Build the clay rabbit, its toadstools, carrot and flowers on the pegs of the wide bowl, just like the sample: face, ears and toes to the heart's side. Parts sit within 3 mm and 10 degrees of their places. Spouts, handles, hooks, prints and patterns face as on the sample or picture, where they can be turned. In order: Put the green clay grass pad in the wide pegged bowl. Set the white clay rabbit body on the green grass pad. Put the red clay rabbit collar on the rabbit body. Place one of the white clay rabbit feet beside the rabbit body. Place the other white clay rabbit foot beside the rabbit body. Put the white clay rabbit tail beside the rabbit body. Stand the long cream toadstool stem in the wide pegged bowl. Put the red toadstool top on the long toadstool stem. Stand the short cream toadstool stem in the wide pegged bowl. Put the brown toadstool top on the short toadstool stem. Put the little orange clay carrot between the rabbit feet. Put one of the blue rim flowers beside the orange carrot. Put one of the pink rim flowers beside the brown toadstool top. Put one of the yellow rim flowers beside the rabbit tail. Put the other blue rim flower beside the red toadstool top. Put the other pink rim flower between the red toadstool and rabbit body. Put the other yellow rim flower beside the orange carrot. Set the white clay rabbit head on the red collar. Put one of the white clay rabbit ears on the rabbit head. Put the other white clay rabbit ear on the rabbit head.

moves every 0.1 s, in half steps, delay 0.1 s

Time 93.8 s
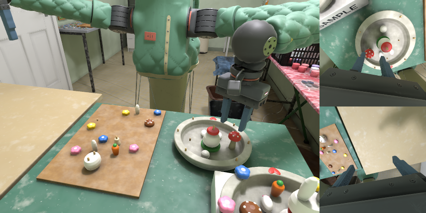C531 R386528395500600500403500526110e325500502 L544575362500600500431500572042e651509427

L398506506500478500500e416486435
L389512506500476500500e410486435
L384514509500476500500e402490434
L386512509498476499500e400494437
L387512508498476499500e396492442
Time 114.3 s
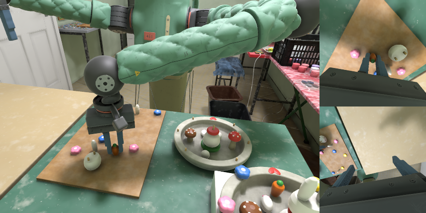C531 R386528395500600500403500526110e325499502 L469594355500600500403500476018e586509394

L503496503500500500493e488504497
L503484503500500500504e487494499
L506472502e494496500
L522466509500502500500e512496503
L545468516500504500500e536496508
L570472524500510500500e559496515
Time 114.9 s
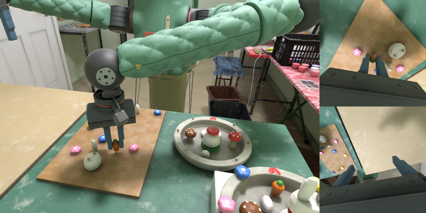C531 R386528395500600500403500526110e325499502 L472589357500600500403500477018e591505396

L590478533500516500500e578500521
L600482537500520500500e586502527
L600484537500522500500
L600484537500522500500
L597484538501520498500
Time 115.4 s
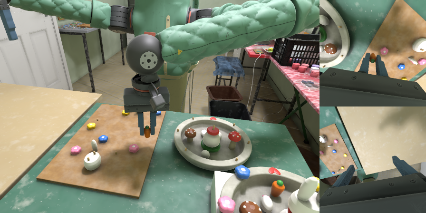C531 R386528395500600500403500526110e325500503 L496584365500600499400499493018e617505406

L598484536501520498500e581508540
L600484537503522499500e585508546
L601486537502522501500e585514550
L601490537500520500500e584518554
L596498535500520500500e576522553
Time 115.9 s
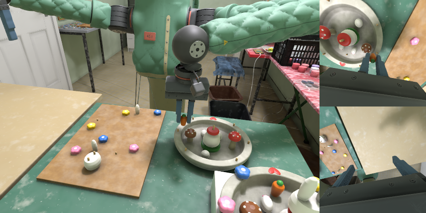C531 R386528395500600500403500526110e325499503 L522581375499600500401499513018e642507420

L588510534501518498500
L569526526501514498500
L552538521501512498500
L530538512
L511532505500504500500
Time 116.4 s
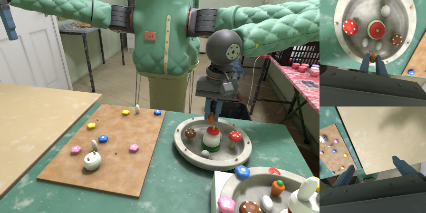C531 R386528395500600500403500526110e325500502 L541587382500600500404500527018e656514431

L501516503
hold
hold
hold
hold
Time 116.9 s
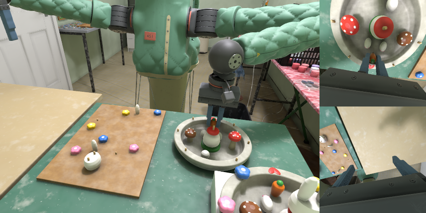C531 R386528395500600500403500526110e325499502 L542591382500600500404500527018e657515431

hold
L497496501
hold
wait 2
L499500502
L499502502
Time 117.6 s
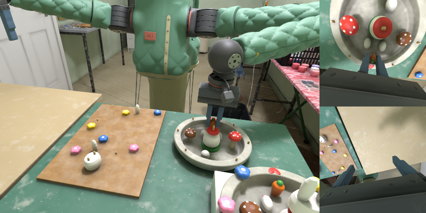C531 R386528395500600500403500526110e325499502 L541591382500600500404500527018e656515431

L501504503
L501506503
L499506502
L499506502e490494492
L499506502e490496492
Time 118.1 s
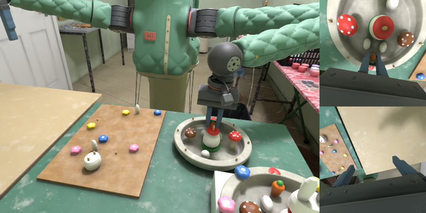C531 R386528395500600500403500526110e325500502 L541593382500600500404500527018e656515430

L499506502
L499504502
hold
hold
L501500503500500500510
L501500503500500500509
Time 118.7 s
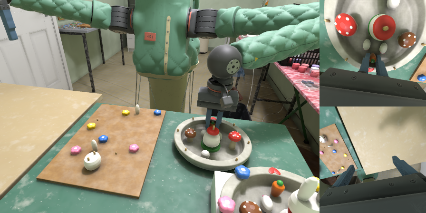C531 R386528395500600500403500526110e325500502 L541594382500600500404500527019e656515430

hold
hold
L499490502
L499478502
L497460503
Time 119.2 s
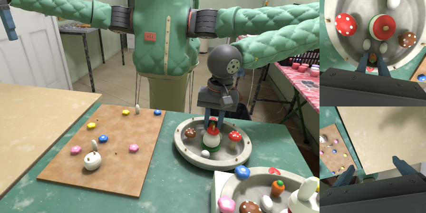C531 R386528394500600500403500526110e325500502 L541593382500600500404500527027e656515430

L491440507500502500500
L479444515500504500500
L462468523500506500500e469480474
L443492535500506500510e453480461
L423504544500508500500e441486450
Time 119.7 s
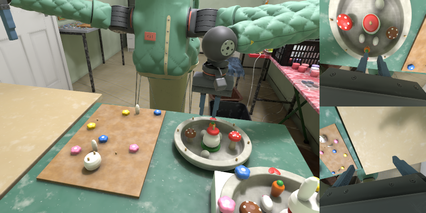C531 R386528395500600500403500526110e325499502 L533584386500600500405500531030e652510427

L412510552500510500500e428488443
L406510555500510500500e421488440
L406510555500510500500e412486440
L409508553500510500500
L417508550499510502500
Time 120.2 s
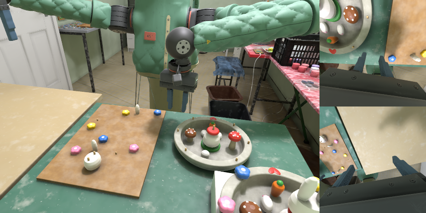C531 R386528395500600500403500526110e325500502 L509587400501600500408501540037e631506413

L431508543499508502500
L450512532e444502468
L473516517500502500500e463508479
L493516506e483510489
hold
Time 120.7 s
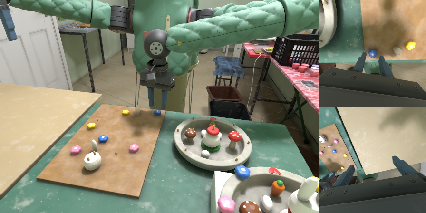C531 R386529395500600500403500526110e325500502 L497591407501600500410501543037e620506407

L502500501
hold
hold
hold
hold
L504498500
